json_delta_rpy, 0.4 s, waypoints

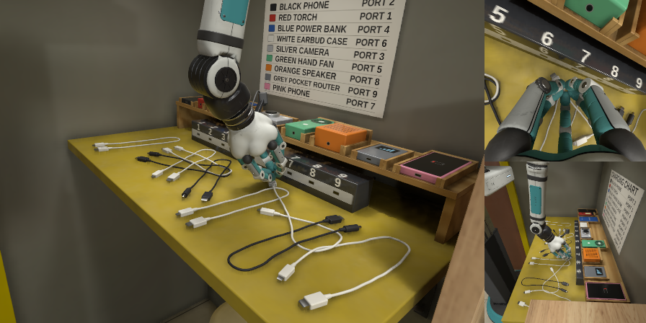R 519 -117 43, 61 -3 -79, -40 -87 -28, 9, tips 0 -13 147, 11 -4 146, 7 10 147, -7 10 147, -11 -4 147. Base. Camera 28 -582 300, 62 71 -34, 77 -64 5

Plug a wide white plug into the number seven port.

{"arm": {"position": {"x": 1.5, "y": -1.3, "z": 2.0}, "rotation": {"roll": -2.1, "pitch": -0.6, "yaw": 14.9}, "grip": 0.09, "thumb": {"thumb_x": 0.0, "thumb_y": -2.5, "thumb_z": -1.2}, "index": {"index_x": 3.4, "index_y": -1.1, "index_z": 0.1}, "middle": {"middle_x": 1.2, "middle_y": 2.4, "middle_z": -0.3}, "ring": {"ring_x": -2.2, "ring_y": 2.3, "ring_z": -0.3}, "little": {"little_x": -3.5, "little_y": -1.2, "little_z": -0.3}}, "base": {"forward": -0.1, "left": -0.1, "turn_left": 0.0}}
